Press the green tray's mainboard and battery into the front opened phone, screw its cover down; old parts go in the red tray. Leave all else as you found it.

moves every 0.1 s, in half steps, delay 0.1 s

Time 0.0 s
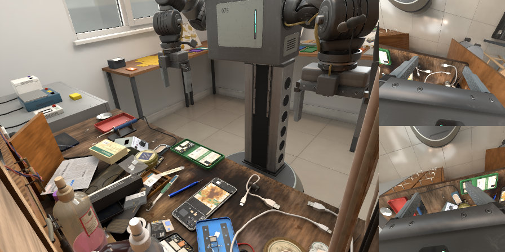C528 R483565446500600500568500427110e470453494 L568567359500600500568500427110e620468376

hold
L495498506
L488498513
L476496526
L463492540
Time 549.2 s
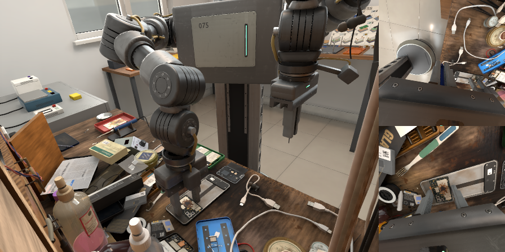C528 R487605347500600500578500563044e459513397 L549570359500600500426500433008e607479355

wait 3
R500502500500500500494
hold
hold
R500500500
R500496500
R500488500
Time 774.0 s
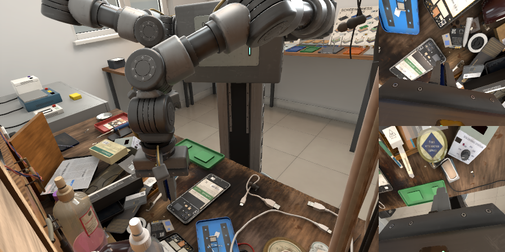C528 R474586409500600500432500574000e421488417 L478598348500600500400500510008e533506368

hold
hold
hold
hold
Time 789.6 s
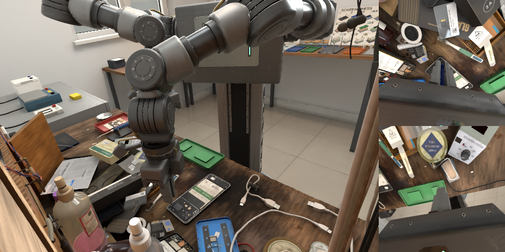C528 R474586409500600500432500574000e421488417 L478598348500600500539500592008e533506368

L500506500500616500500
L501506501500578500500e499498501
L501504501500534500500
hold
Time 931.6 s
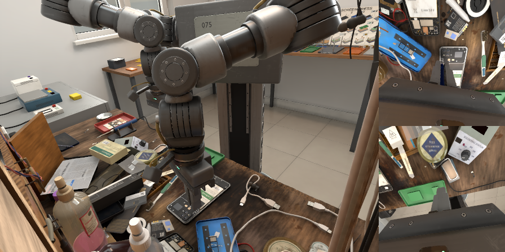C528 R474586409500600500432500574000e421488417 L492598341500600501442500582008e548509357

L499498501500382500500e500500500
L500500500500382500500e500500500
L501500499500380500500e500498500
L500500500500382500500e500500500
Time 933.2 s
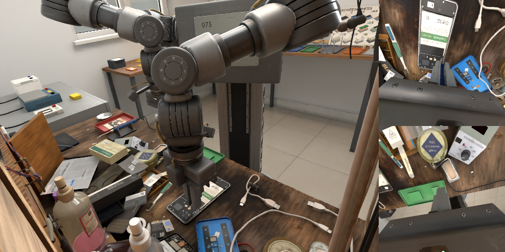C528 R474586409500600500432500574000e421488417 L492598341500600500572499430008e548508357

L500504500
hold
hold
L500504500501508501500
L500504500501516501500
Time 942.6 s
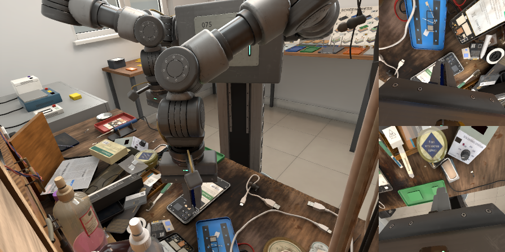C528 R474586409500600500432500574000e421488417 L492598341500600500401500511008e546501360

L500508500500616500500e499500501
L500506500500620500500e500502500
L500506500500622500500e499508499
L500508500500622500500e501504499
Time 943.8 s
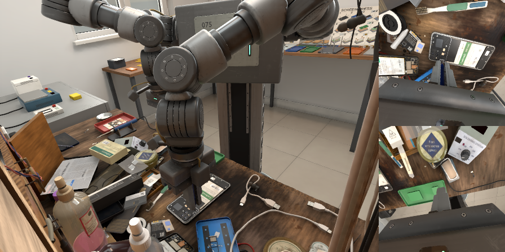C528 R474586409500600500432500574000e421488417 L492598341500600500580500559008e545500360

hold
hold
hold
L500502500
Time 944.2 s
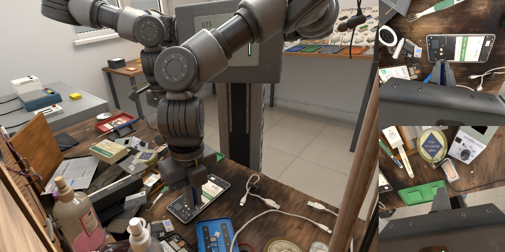C528 R474586409500600500432500574000e421488417 L492598341500600499587500549008e545500360

L500498500501494499500
L500498500501456499500
L501498501500412500500
L501500501500388500500
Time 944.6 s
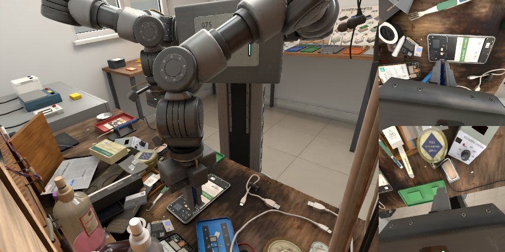C528 R474586409500600500432500574000e421488417 L492598341501600500575499566008e546502360

L500500500500384500500
L500500500500382500500
L500500500500382500500
L501500501500384500500e505516494
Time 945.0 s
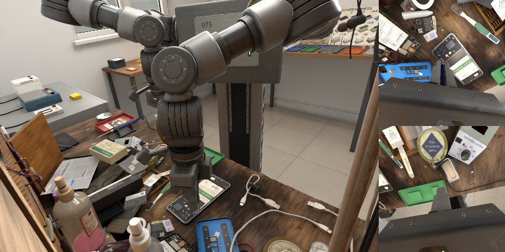C528 R474586409500600500432500574000e421488417 L492598341500600501512499599008e547506358

L501500501499382499500e501506499
L500498500499380499500e500500500
L499500501500382500500e500500500
L500500500500382500500e499496501
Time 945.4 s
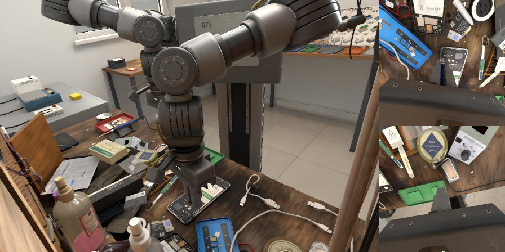C528 R474586409500600500432500574000e421488417 L492598341500600500426500568008e548509357

L500500500500382500500e500502500
L500498500500382500500e500500500
L500500500500382500500e500498500
L500500500500380500500
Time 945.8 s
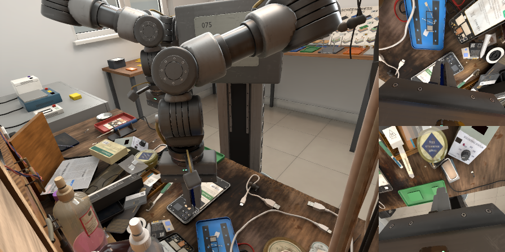C528 R474586409500600500432500574000e421488417 L492598341500600500400500491008e548508357

L499500501500380500500e501506499
L500500500500382500500e499496501
L500500500500382500500e499494501
L500498500500382500500e500500500
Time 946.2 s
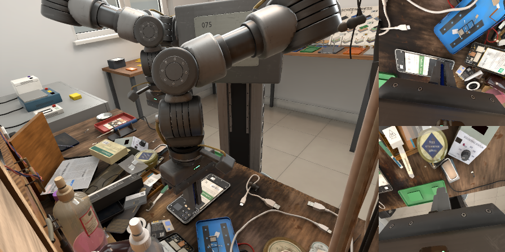C528 R474586409500600500432500574000e421488417 L492598341500600500433500426008e548509357

L503500500500382500500e500498500
L501500499500382500500e499496501
L500500500500380500500e500500500
L499500501500380500500e500502500
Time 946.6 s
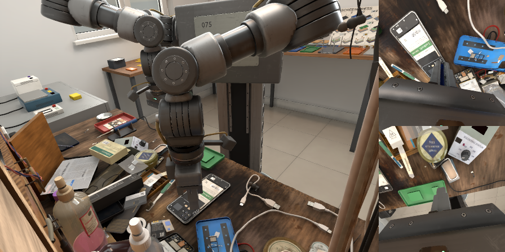C528 R474586409500600500432500574000e421488417 L492598341500600500510500401008e548508357

L501500501500388500500
L501502499500428500500
L500506500500472500500
hold
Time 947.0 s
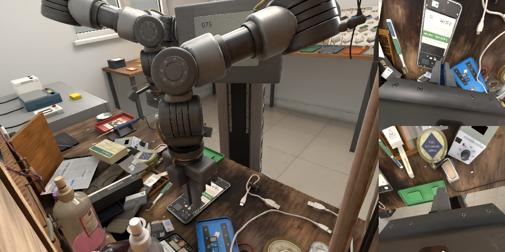C528 R474586409500600500432500574000e421488417 L492598341500600500575500434008e548511357

L499504501500500500500
hold
hold
L499502501
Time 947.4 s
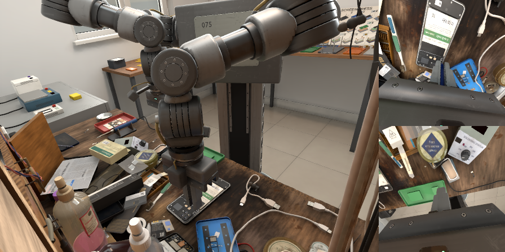C528 R474586409500600500432500574000e421488417 L492598341500600499576499434008e548511357

L499500501
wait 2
L501502501
L501504501
hold
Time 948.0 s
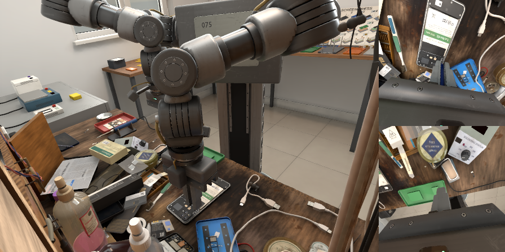C528 R474586409500600500432500574000e421488417 L492598341500600499575500434008e548511357

hold
L500504500500508500500
L500506500500516500500
L500506500500522500500e497490503
L500506500501530499500
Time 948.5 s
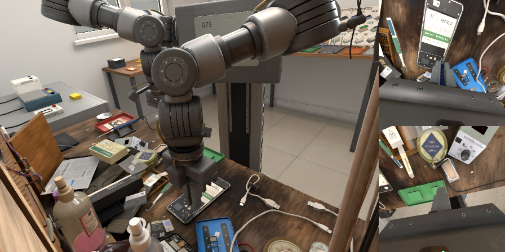C528 R474586409500600500432500574000e421488417 L492598341500600499572500430008e548510357

L500508500501564499500
L500508500500602500500
L500508500500622500500
L500508500500628500500e495472509
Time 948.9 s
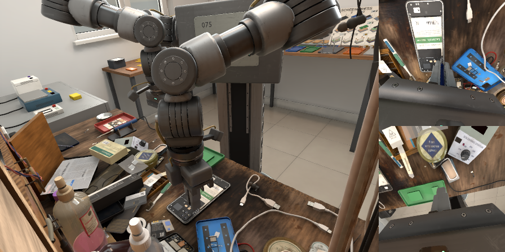C528 R474586409500600500432500574000e421488417 L492598341500600500536500407008e547507358

L500508500500626500500e489472512
L500506500500628500500e492480509
L500506500500628500500e496492504
L500508500500626500500e499498501
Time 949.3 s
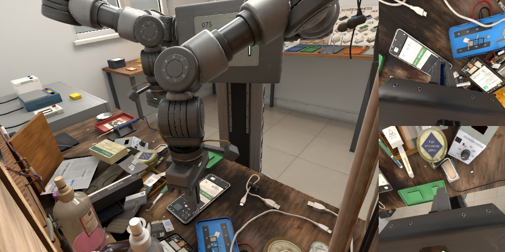C528 R474586409500600500432500574000e421488417 L492598341500600500450500413008e546501360

L500508500500626500500e500502500
L500508500500628500500e497506500
L500508500500626500500e497506500
L501508501500626500500e501504499
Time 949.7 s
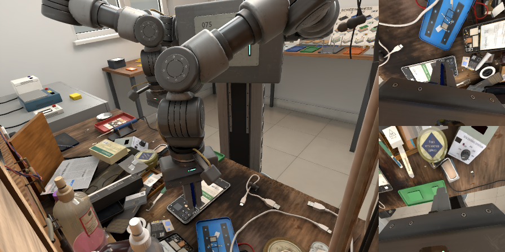C528 R474586409500600500432500574000e421488417 L492598341500600500401500484008e546501360

L501508501500628500500e501504499
L500508500500628500500e500502500
L500508500500628500500e497506500
L500508500500628500500e500502500
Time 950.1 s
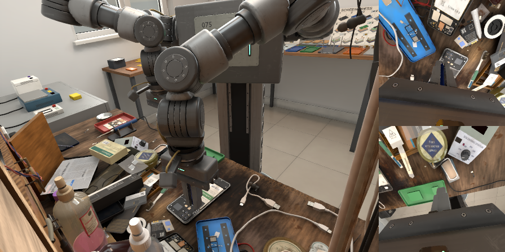C528 R474586409500600500432500574000e421488417 L492598341500600500425500566008e546501360

L500508500500628500500e499508499
L501508499500628500500e499506499
L501508499500628500500e500510497
L500508500500628500500e501504499
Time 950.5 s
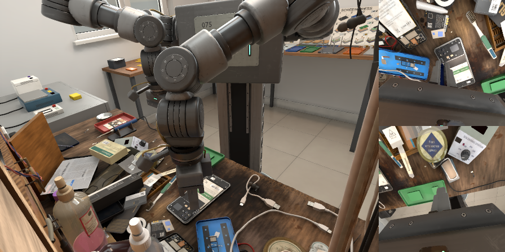C528 R474586409500600500432500574000e421488417 L492598341500600500505500600008e545501360

L500508500500626500500e496502502
L500508500500618500500e496502502
L500508500500578500500e497504500
Le499506499
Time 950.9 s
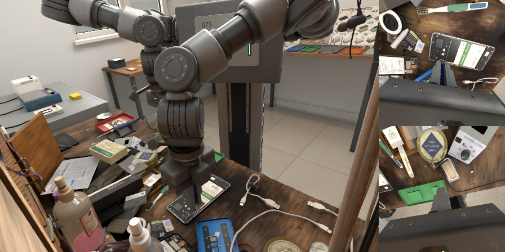C528 R474586409500600500432500574000e421488417 L492598341500600500584500554008e545500360

hold
hold
L501502499
L501498499500494500500
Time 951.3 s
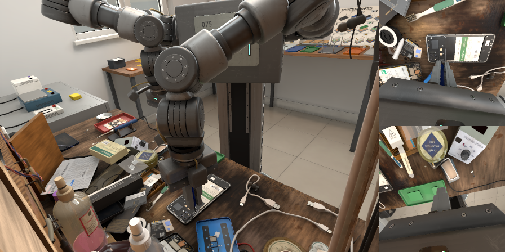C528 R474586409500600500432500574000e421488417 L492598341500600500587500548008e545500360

L500498500501454499500
L500498500501410499500
L501500501500386500500
L500500500500382500500
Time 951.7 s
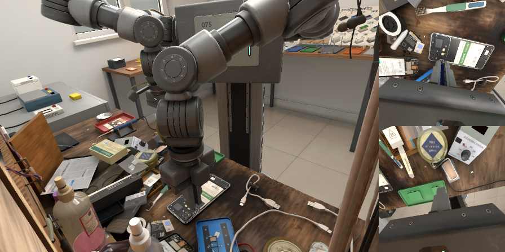C528 R474586409500600500432500574000e421488417 L492598341500600501560499580008e547504359

L500500500500382500500
L500500500499382499500
L501500501499384499500e503512497
L500500500500382500500e500502500
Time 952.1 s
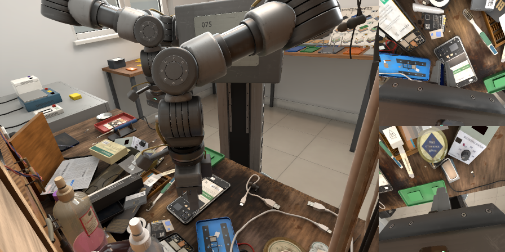C528 R474586409500600500432500574000e421488417 L492598341500600500492500600008e548508357

L500498500500380500500e500500500
L500498500500382500500e500500500
L500500500500380500500e500498500
L500500500500380500500e500500500
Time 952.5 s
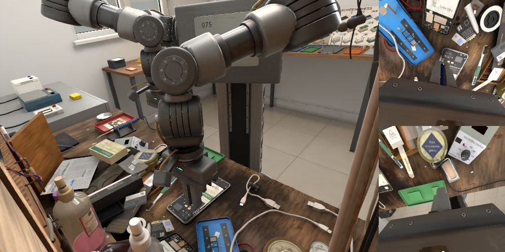C528 R474586409500600500432500574000e421488417 L492598341500600500420500560008e548509357

L499500501500380500500e500500500
L501500501500382500500e500498500
L500500500500384500500e500500500
L500500500500382500500e500500500
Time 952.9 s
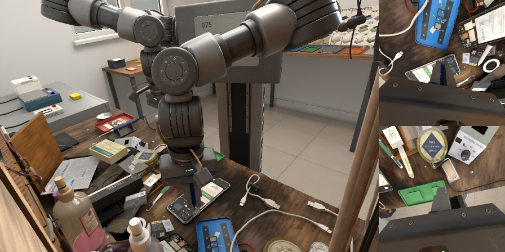C528 R474586409500600500432500574000e421488417 L492598341500600500402500480008e548508357

L500500500500380500500e500500500
L500498500500382500500e500500500
L500500500500382500500e500502500
L500500500500380500500e500500500
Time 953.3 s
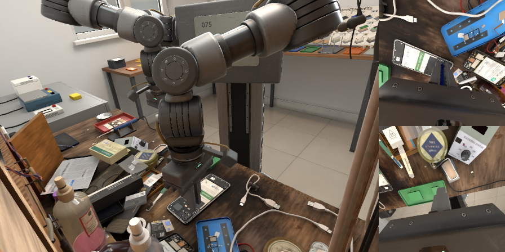C528 R474586409500600500432500574000e421488417 L492598341500600500450500414008e548509357

L500500500500382500500e500500500
L501500501500382500500e500500500
L501500501500382500500e500500500
L500500500500388500500
